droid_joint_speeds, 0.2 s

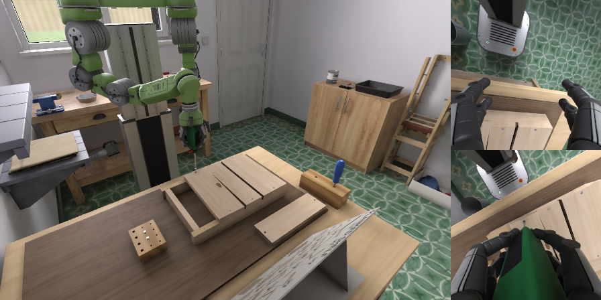R joints -36 -23 85 47 52 -136 23, 405 43 228, 1 1 -100, 42 91 2, 18, tips 20 -16 144, 18 18 146, -18 16 145, -18 -17 145. L joints -30 -67 61 106 43 -135 2, 222 152 157, -3 16 -99, -22 96 16, 119, tips 19 68 147, 18 -67 147, -18 -67 146, -18 68 146. Torso joints 837. Base. Camera 1173 -319 700, -71 48 -52, 57 82 -1

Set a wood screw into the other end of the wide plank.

[0.01, -0.04, 0.10, -0.01, 0.06, -0.08, 0.05, 0.97, 0.000, 0.000, 0.000, 0.000, 0.000, 0.000, 0.000, 0.000, 0.000, 0.000, 0.000, 0.000, -0.01, 0.00, -0.01, 0.00, 0.00, 0.01, 0.00, 0.06, 0.000, 0.000, 0.000, 0.000, 0.000, 0.000, 0.000, 0.000, 0.000, 0.000, 0.000, 0.000, 0.002, 0.000, 0.000, 0.00]
